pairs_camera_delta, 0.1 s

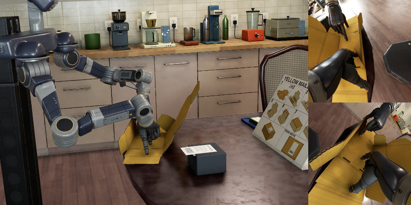R -22 186 1769, 15 96 23, 10 -24 96, 71, tips 15 -12 122, 15 104 124, 6 44 74, -10 40 66, -21 39 60. L -80 109 1997, -20 92 35, -22 -39 90, 73, tips 15 13 123, 15 -107 123, 6 -43 74, -10 -40 66, -21 -39 60. Base. Camera 1368, -4 -97 -24

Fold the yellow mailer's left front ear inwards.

R: position x=+0 y=+15 z=+2 rotation rx=-1.9 ry=-0.8 rz=+0.5 grip=-15 thumb thumb_x=-4 thumb_y=+5 thumb_z=+1 index index_x=+3 index_y=-13 index_z=+4 middle middle_x=+0 middle_y=+0 middle_z=+0 ring ring_x=+0 ring_y=+0 ring_z=+0 little little_x=+0 little_y=+0 little_z=+0 | L: position x=+25 y=-5 z=+27 rotation rx=+1.8 ry=+1.9 rz=-5.9 grip=+1 thumb thumb_x=+0 thumb_y=+0 thumb_z=+0 index index_x=+0 index_y=-3 index_z=-2 middle middle_x=+0 middle_y=+0 middle_z=+0 ring ring_x=+0 ring_y=+0 ring_z=-1 little little_x=+1 little_y=+0 little_z=-1 | base forward=+0 left=+0 turn_left=+0.0
